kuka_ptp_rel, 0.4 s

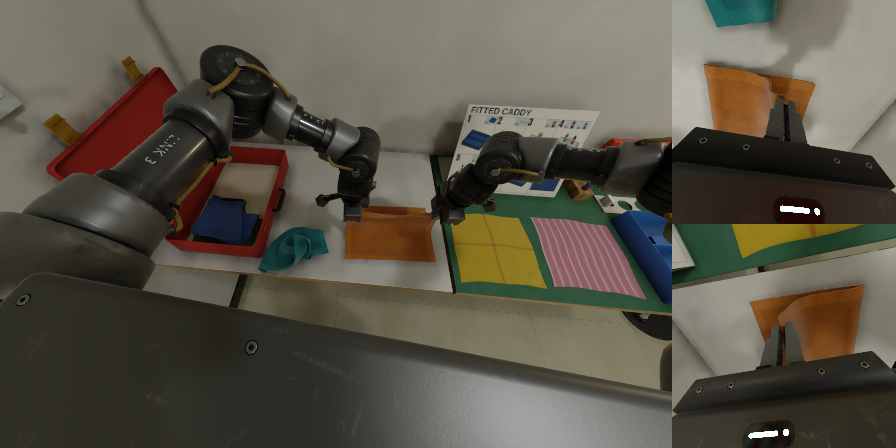R joints 88 31 -112 99 -59 -17 57, 565 -226 913, 26 3 -97, -96 -13 -26, 6. L joints 92 0 -118 92 -64 -14 100, 529 37 913, 26 4 -97, 96 13 26, 4. Torso joints 818. Base. Head 10 58. Camera 118 12 1500, 52 9 -85, 17 -98 0

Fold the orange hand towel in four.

R: PTP_REL {A1 -0.22, A2 0.10, A3 0.12, A4 2.87, A5 -0.67, A6 -1.61, A7 1.97}
R: GRIP(7.6)
L: PTP_REL {A1 -0.12, A2 0.86, A3 0.31, A4 3.68, A5 -1.04, A6 -1.43, A7 3.04}
L: GRIP(2.3)
SET_base({forward 12.6, left -0.1, turn_left -1.06})
